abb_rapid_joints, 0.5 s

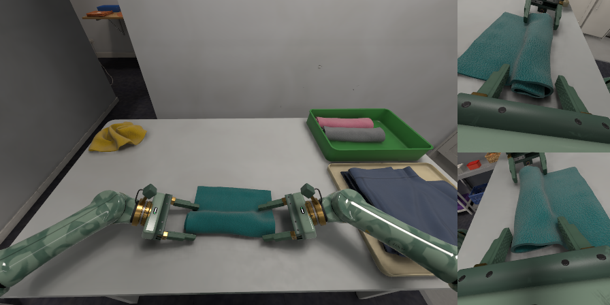R joints 34 51 -51 105 131 -56 114, 413 -103 22, -2 92 -39, 100 2 -1, 78. L joints 32 50 -48 105 128 -56 115, 415 102 22, 1 -92 -40, -100 -1 -1, 78. Torso joints 236. Base. Head 0 45. Camera 192 0 522, 71 0 -71, 0 -100 0
T_ROB_R: MoveAbsJ [34.2,50.6,-50.7,104.5,130.9,-56.3,113.9], vmax, fine, tool0;
T_ROB_R: g_MoveTo 77.6;
T_ROB_L: MoveAbsJ [32.3,49.9,-48.2,105.4,127.6,-55.8,115.4], vmax, fine, tool0;
T_ROB_L: g_MoveTo 77.6;
Set_torso [235.8];
Set_base [0.0,0.0,0.0];
Set_head [-0.1,45.0];

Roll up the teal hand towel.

T_ROB_R: MoveAbsJ [34.3,50.6,-50.7,104.3,130.9,-56.3,113.8], vmax, fine, tool0;
T_ROB_R: g_MoveTo 57.6;
T_ROB_L: MoveAbsJ [32.5,49.5,-48.5,105.4,127.0,-55.5,115.8], vmax, fine, tool0;
T_ROB_L: g_MoveTo 52.6;
Set_base [0.0,-0.1,0.0];
Set_head [0.0,45.1];
